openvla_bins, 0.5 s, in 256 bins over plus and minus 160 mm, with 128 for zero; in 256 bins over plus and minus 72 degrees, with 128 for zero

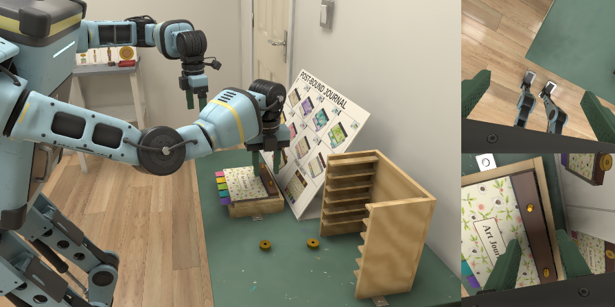R 95 44 931, 4 89 46, 99 -11 13, 43. L -107 -135 1102, 3 89 46, 42 40 -81, 110. Base. Camera 543, -3 -89 -46

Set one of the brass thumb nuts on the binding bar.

119 129 76 126 73 100 101 128 128 128 128 128 128 255 128 128 128
